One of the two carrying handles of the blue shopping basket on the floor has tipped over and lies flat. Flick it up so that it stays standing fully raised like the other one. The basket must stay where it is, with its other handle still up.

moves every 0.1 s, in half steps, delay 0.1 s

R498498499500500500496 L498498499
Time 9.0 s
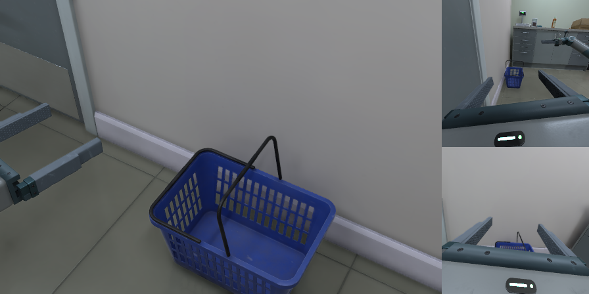C546 R443654409568507573573490433128e322686348 L331682549587507451453480414128e202704542

R503508508499500502500
R511522521496498505486
R522544541489498509500
R535568560482496514474
R543586575477496520500
R548600585472496523481
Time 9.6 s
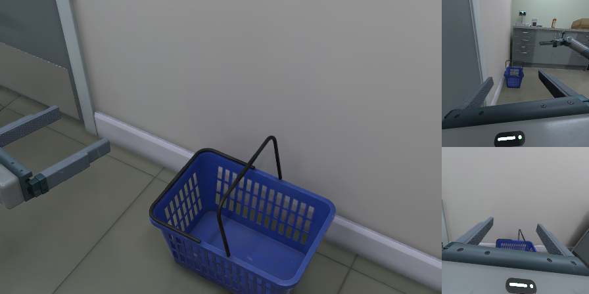C546 R446659414567513573574490434107e325685347 L331682549587507451453480414128e201704542

R548606588469494526500
R548608588468494528486
R548610588466494529500
R547612586465494531486
R546612584462494531500
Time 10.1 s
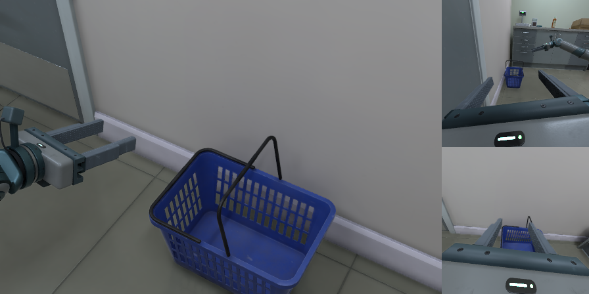C546 R455680431559537571579491439074e344680346 L331682549587507451453480414128e201704542

R546612581462494531486e635478544
R545612579462494531500e628502573
R543612578462494531487e621520596
R543614575462494531500e610540621
R541614574464494529489e597550641
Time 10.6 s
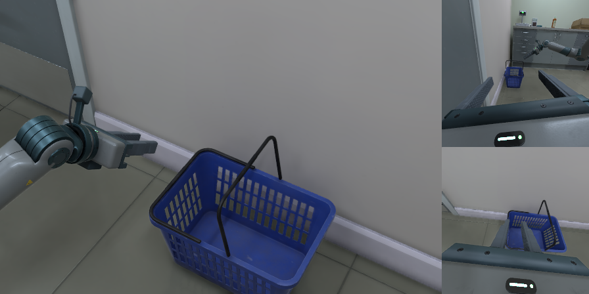C546 R465703448546565561583494444033e368678356 L331682549587507451453480414128e201704542

R540614573466494529500e588542645
R537614573468494528490e585524634
R536616571470494525500e581504622
R534620564472496523500e575498617
R532620558478496518500e556502608
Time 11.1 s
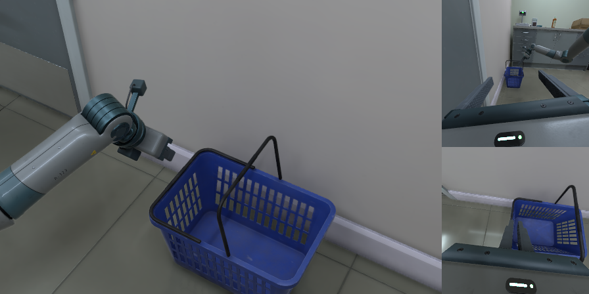C546 R473726462529584546586498449012e386685382 L331682549587507451453480414128e201704542

R529620549e534512597
R521606540
R513586525497500500500
R507556514
R500530506
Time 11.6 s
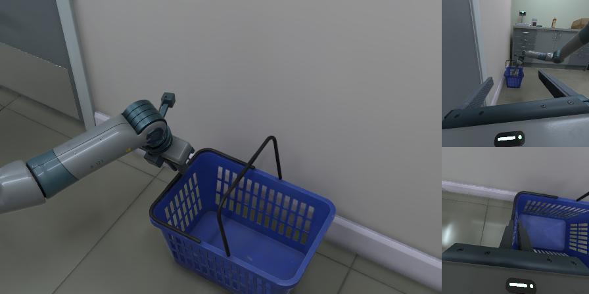C546 R478749471521590538587501451012e393686399 L331682549587507451453480414128e201704542

hold
R500502500
hold
hold
hold
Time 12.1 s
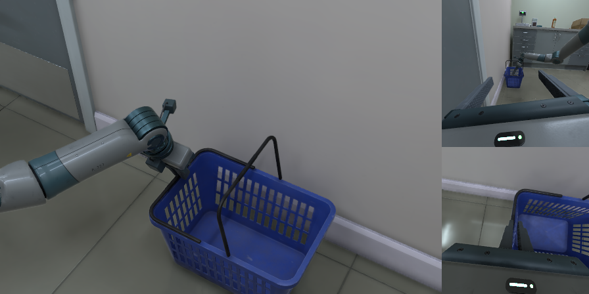C546 R478753472521590537587500451012e393687401 L331682549587507451453480414128e201704542

hold
hold
R498494499
hold
hold
R500494500
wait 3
R496488499
R491480498
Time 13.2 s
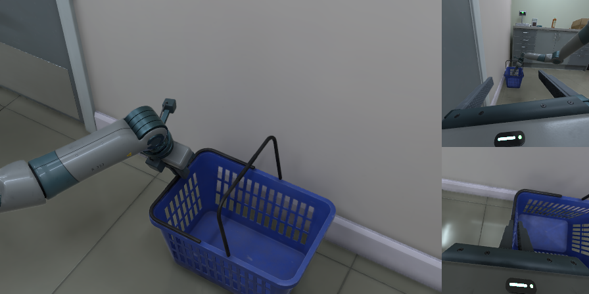C546 R478752472521590537587500451012e393687401 L331682549587507451453480414128e201704542

R486480498
R483486498
R486494498
R490498499
hold
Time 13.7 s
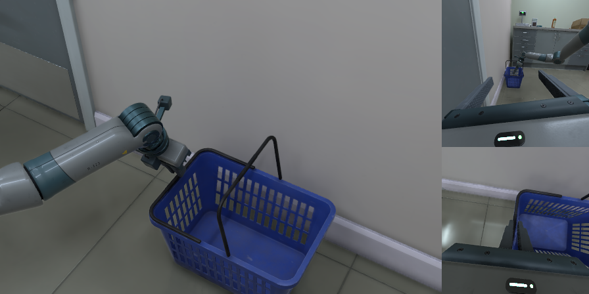C546 R476750472521590537587500451012e392688399 L331682549587507451453480414128e201704542

hold
hold
R497504500
R496512502
R496524502
R499530502
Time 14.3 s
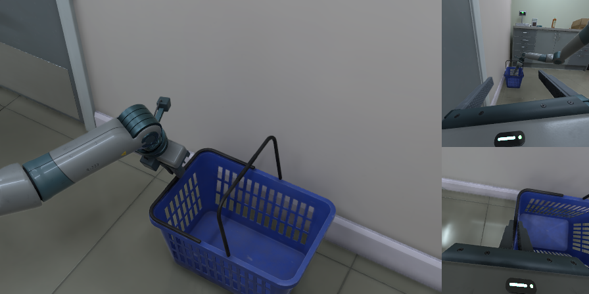C546 R475752472521590537587500451012e391688399 L331682549587507451453480414128e201704542

R499528502
R500522500501500498500
hold
R498506499
hold
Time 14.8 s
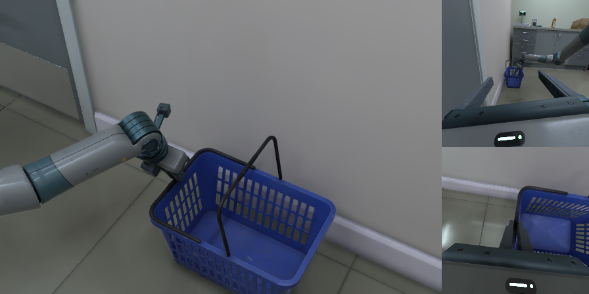C546 R476756472522590538587500451012e390689400 L330682549587507451453480414128e201704542

hold
R498508499499500502497
hold
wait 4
R497484497
R500458497498500499500
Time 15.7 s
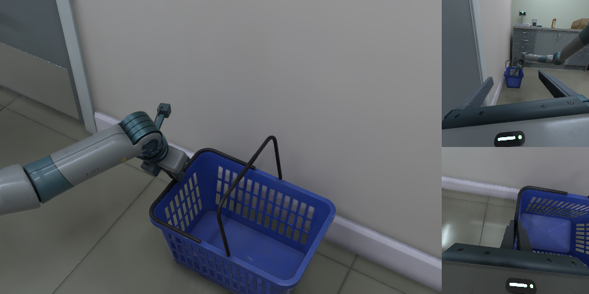C546 R476756472522590538587500451009e390689401 L330682549587507451453480414128e201704542

R504432495
R511412494497502495500e518474473
R518410489497500492500
R525410484494500489500
R531412480493500486500
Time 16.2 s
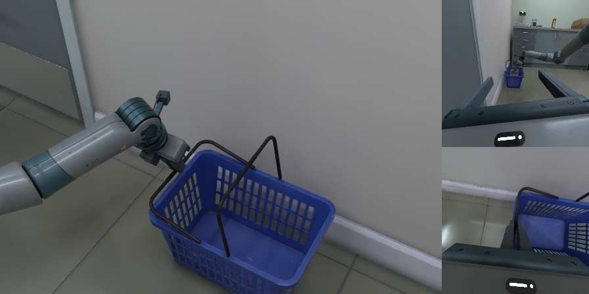C546 R477745471523590536587498450009e392686397 L331682549587507451453480414128e201704542

R538416478490500484500
R541424475489500479500e514482493
R544432475487500478500e508494507
R542444476484500478500e501508523
R540454476483502480500e499514534
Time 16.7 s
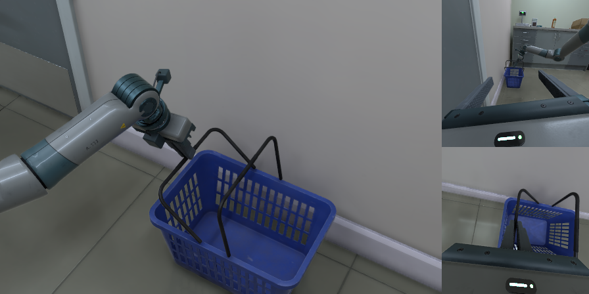C546 R484730467533589531586485451009e396682394 L331682549587507451453480414128e201704542

R538462478482502481500e500516540
R535468478480504483506e501514541
R540472476481504486500e509504535
R544474475479504487512
R552474468482504490500
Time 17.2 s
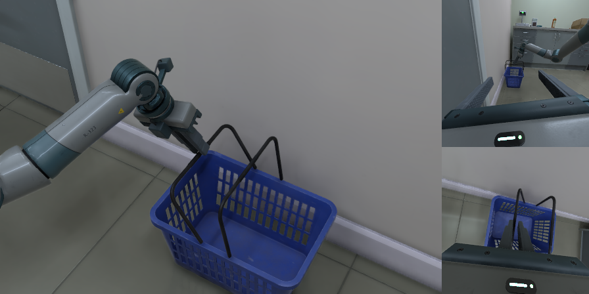C546 R492723463544588520583469453014e396684400 L331682549587507451453480414128e201704542

R556476467484504491516
R560476465488504495500
R560480465493502496511
R560480465494502498500
R559482464497500497507
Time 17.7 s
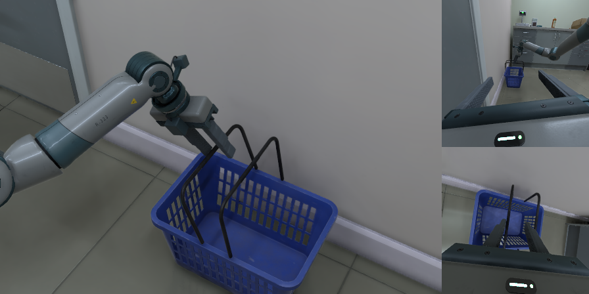C546 R503719457549587510580461454053e401679404 L331682549587507451453480414128e201704542

R559486464
R557490465e527466508
R556494467e528466511
R552500468e526468513
R546504472
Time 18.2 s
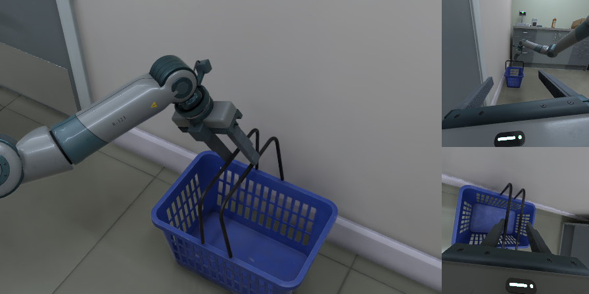C546 R514717450549587509580460455060e407673406 L331682549587507451453480414128e201704542

R540504476
R525502484
hold
R504498495
R501496498
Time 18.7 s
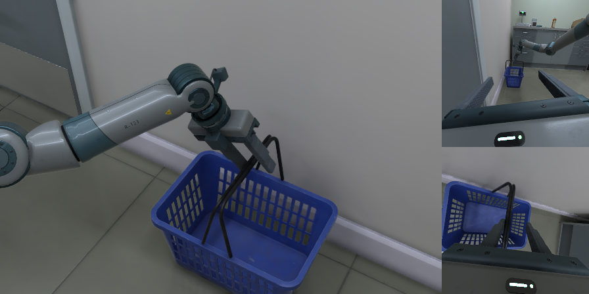C546 R521718446549587509579459455060e410669408 L331682549587507451453480414128e201704542

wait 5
R499496502
hold
hold
R490488505
R481476507500500500519
